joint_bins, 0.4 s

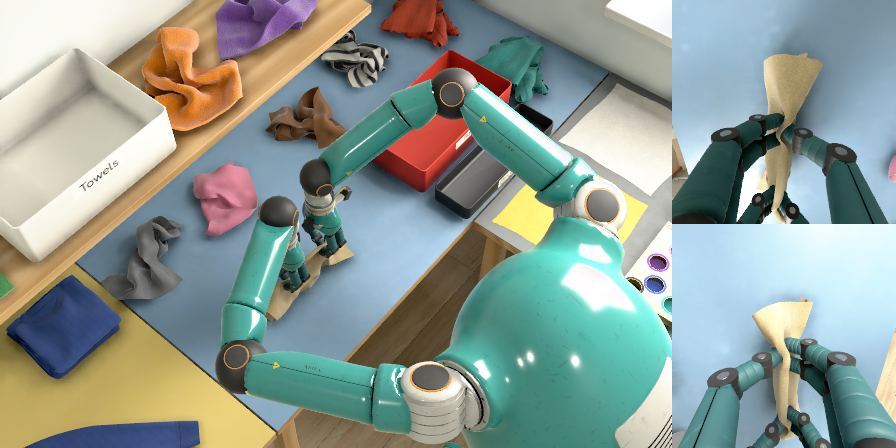R joints 142 32 -119 83 -55 59 63, 532 8 71, 0 0 -100, -100 1 0, 0, tips 0 -8 143, 12 6 145, -12 6 145. L joints 100 52 -61 96 -97 96 65, 536 117 68, 1 0 -100, 100 0 1, 0, tips 0 5 144, 12 -8 146, -12 -7 145. Torso joints 365. Base. Camera -194 726 1614, 39 -41 -82, -76 -65 -4

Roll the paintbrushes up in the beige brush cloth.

130 129 126 139 125 121 136 0 128 128 128 128 128 128 128 128 128 124 131 128 139 127 126 135 0 128 128 128 128 128 128 128 128 128 128 128 128 128
